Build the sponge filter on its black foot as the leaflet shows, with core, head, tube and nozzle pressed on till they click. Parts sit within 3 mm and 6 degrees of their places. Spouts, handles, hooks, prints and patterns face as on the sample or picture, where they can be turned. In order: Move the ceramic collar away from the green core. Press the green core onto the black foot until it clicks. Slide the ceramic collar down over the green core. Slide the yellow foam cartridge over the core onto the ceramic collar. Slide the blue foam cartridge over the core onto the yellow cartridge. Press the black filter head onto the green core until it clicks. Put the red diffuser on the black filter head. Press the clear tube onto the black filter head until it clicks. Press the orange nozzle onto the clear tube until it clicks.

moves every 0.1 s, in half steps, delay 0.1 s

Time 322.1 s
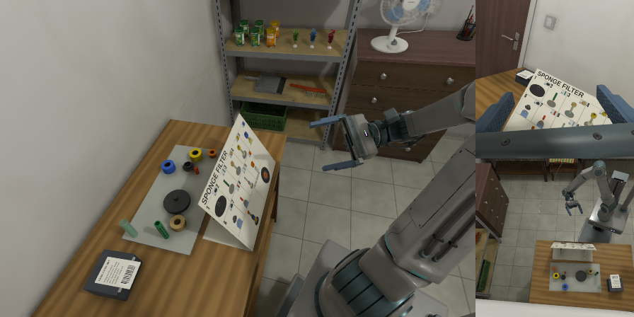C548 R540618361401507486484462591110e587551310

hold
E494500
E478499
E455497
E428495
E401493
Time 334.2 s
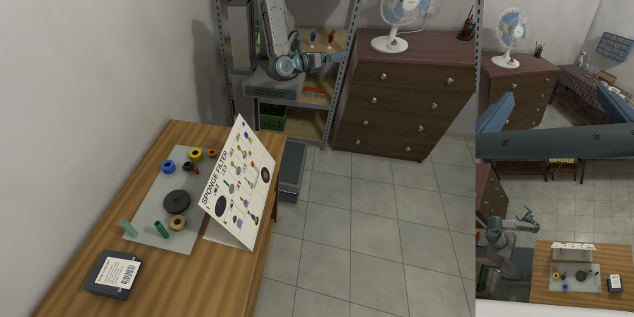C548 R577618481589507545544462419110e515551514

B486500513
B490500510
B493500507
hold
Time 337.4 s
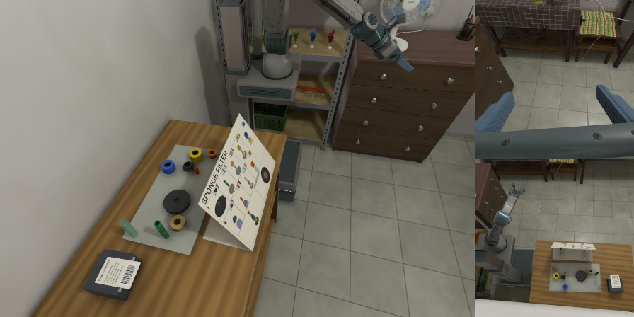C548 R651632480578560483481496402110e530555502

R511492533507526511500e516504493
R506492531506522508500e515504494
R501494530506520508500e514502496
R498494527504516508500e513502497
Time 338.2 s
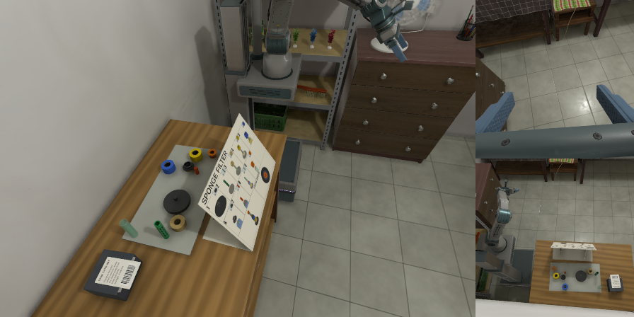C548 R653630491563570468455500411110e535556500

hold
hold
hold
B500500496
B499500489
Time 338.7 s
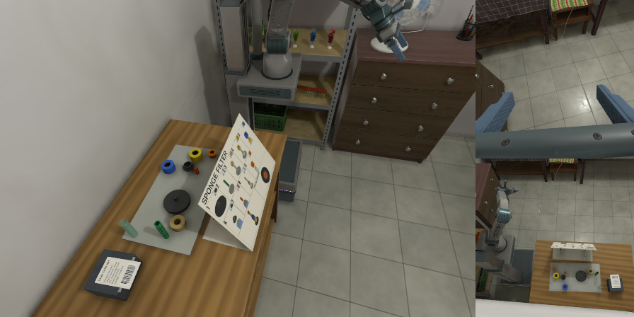C548 R653629491563570467454500411110e535556500

B498500479
R498500499 B497500470
B496500462
R498500499 B495500455
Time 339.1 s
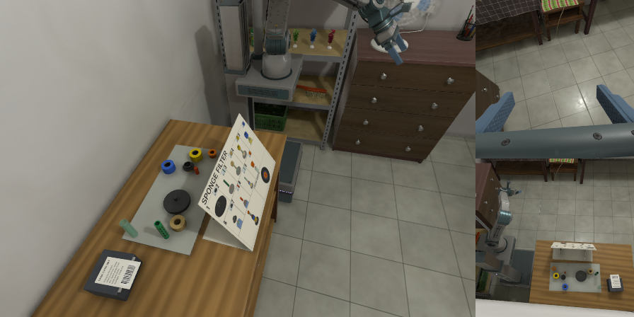C548 R646630481560570462447500415110e529556499

B495500448
B495500442
B494500436
B493500431
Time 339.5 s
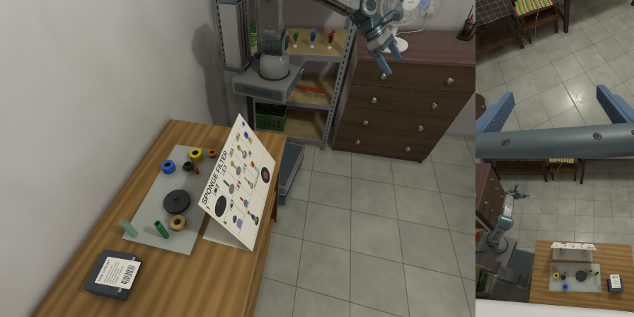C548 R629630462553570453434500425110e517556500

R498500499 B492501426
B492501421
B492501418
B492501417
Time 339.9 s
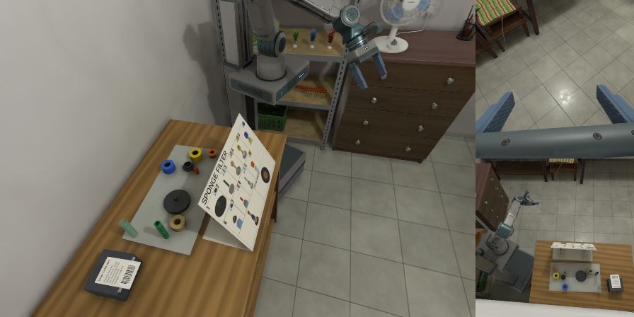C548 R601630440541570442418500443110e501556503

B492501416
B492501416
B491501417
B491501419
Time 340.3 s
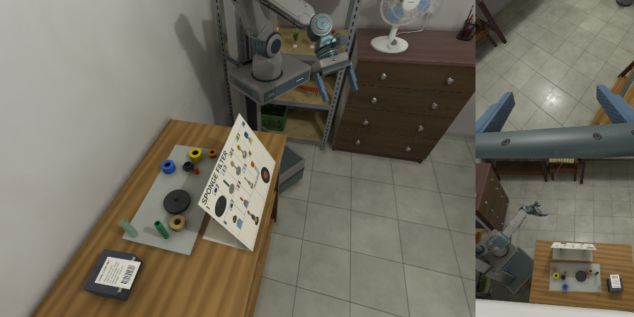C548 R567630425525570434406500465110e485556511

B492501421
B493501424
B493501429
B494501434
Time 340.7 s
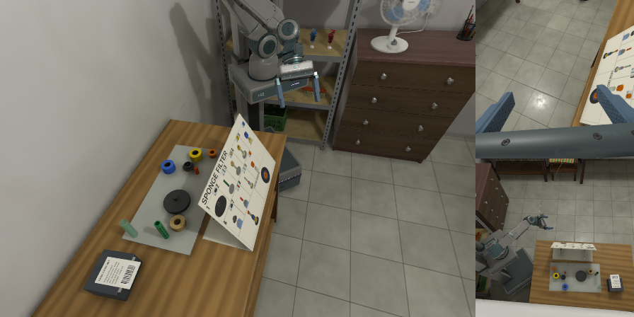C548 R532630419509570430401500487110e472556522

B494501440
B495500447
B495500454
B496500461
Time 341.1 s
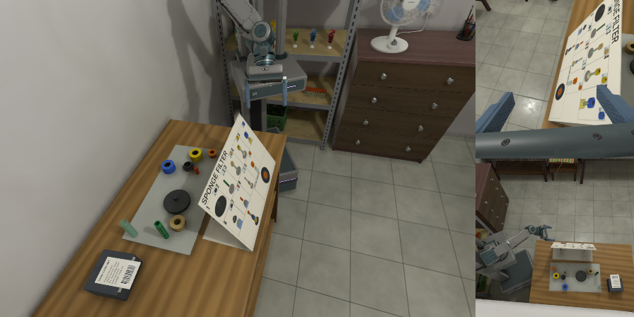C548 R507630420498570429400500503110e464556531

R502500499 B497500469
B498500477
R502500499 B499500486
R503498501 B500500493
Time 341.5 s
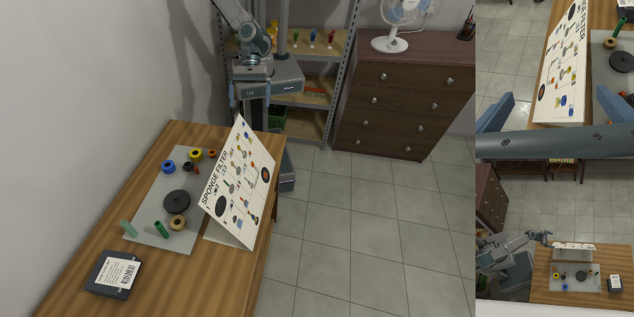C548 R496630422492570429401500511110e462556535

B503500492
B509500480
R499502498 B516500462
R496502498 B522499447
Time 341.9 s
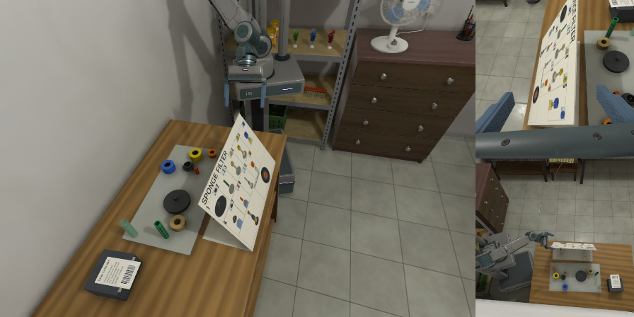C548 R489629419488570430401500516110e460556534

B526499436
R497500499 B528498430
B529498428
B529498430
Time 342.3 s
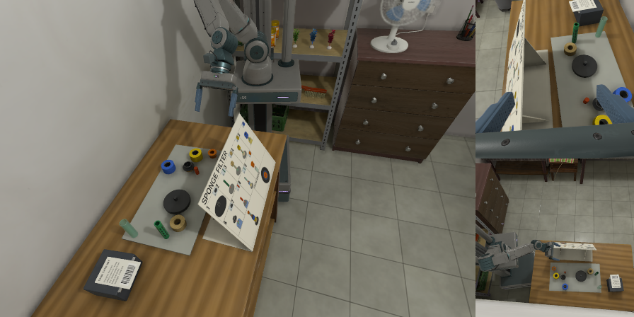C548 R458630415474570434407500536110e454556533

B527498437
B523499446
B517499460
B510499475
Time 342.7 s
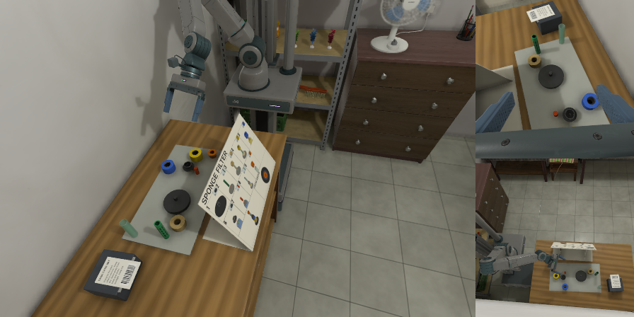C548 R432630415463571439414500552110e449556533

R504498501
hold
hold
hold
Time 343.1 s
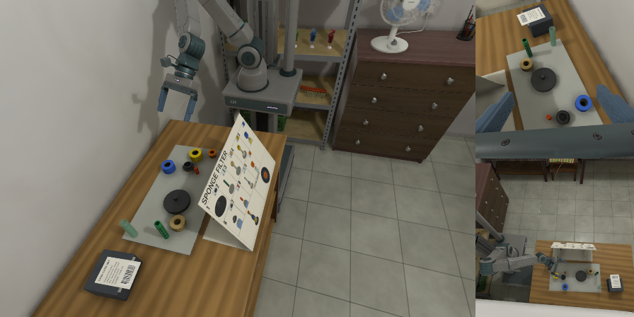C548 R432629416463570439415500552110e449556533

hold
hold
B500500500 E502500
E514500
E536500
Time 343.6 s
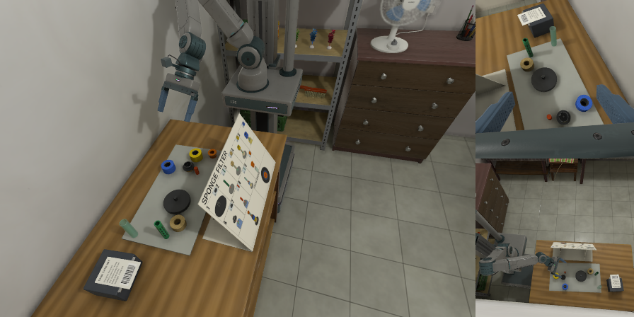C548 R432629416463570439415500552110e449556533

E565500
E594500
E620500
E641500
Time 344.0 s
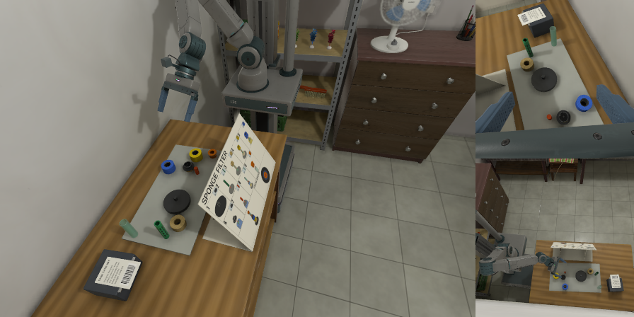C548 R432629416463570439415500552110e449556533

E657500
E666500
E667499
E662499
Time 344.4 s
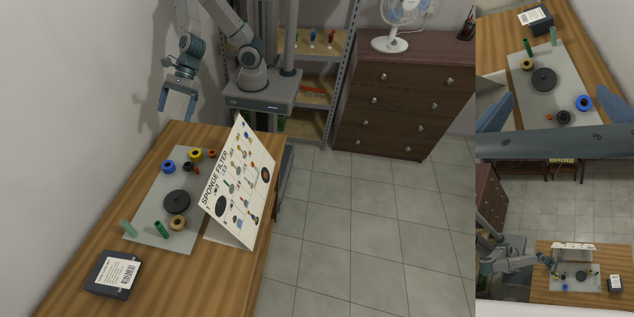C548 R432629416463570439415500552110e449556533

E649499
E631500
E607500
E578500
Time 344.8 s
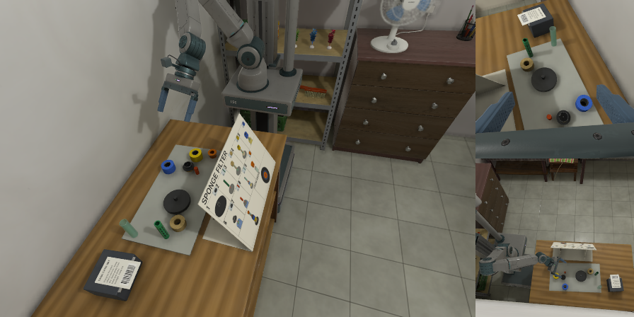C548 R432629416463570439415500552110e449556533

E546500
hold
hold
hold
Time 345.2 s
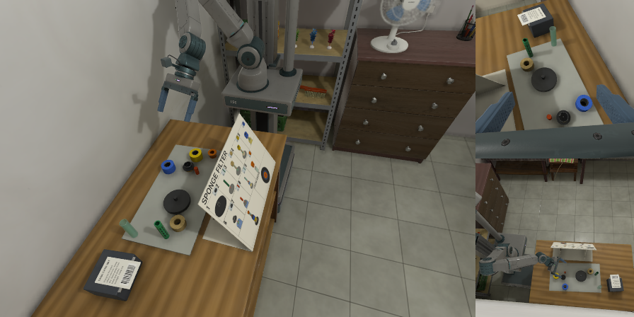C548 R432629416463570439415500552110e449556533

hold
hold
hold
R499510490500500500464
R498522476
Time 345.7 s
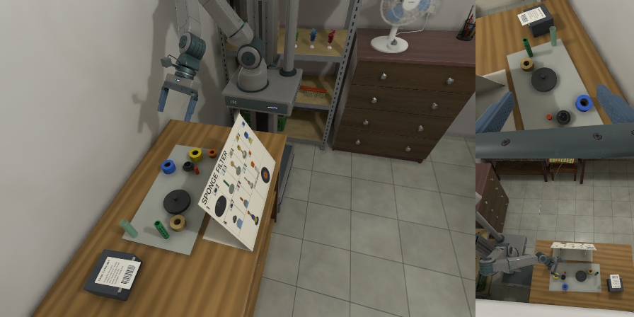C548 R432630415463570439415500552098e449556532

R497542453502498499500
R496558436503498497500e455538423
R494570424503498497500e447554411
R496576420504498499500e449562407
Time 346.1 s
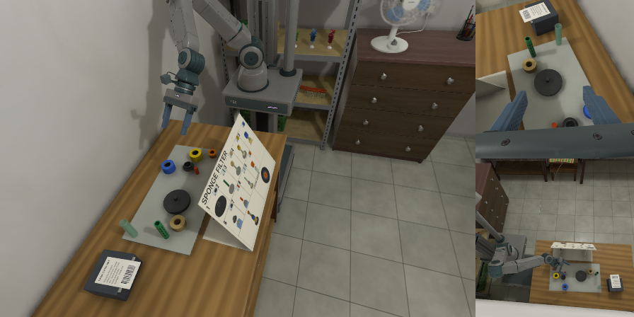C548 R431642402465572440414500551074e440563516

R498576419504498499500e456568406
R496576417503498497500e463572409
R495578419503498497500e473574411
R495578419503498497500e481576414
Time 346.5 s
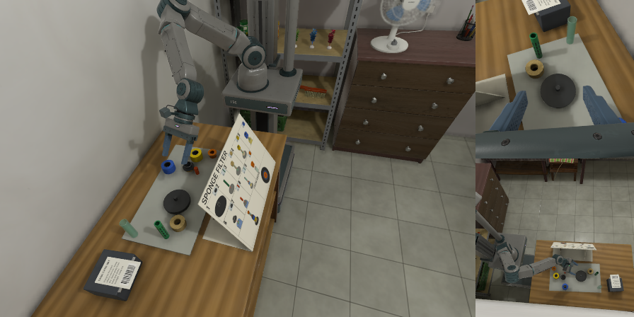C548 R430659384467575442413500550074e432579496

R495576419504498499500e488578417
R495576419504496499500
R493576417503496497500
R493574417503498497500
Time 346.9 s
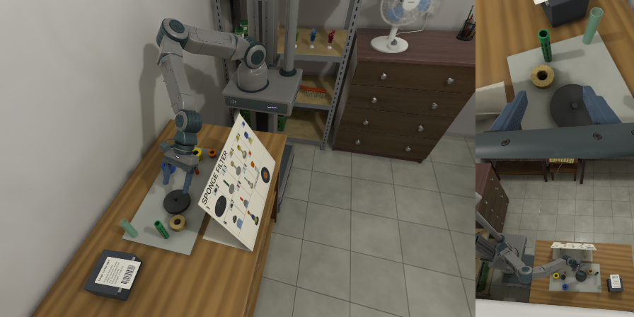C548 R429677364470577444412500547074e431596478

R494570424
R495564431502498499500
R495546450502498499500
R496528467
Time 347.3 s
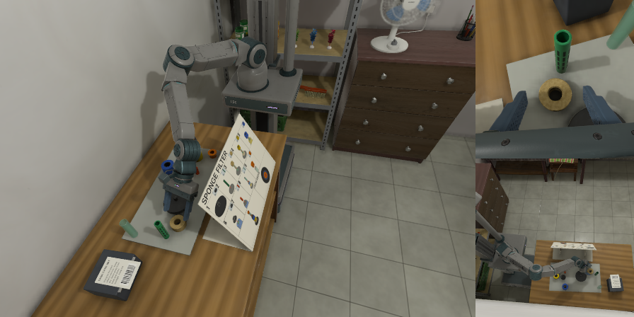C548 R428690351471578445411500546074e435611465

R496510485
hold
R498498501
hold
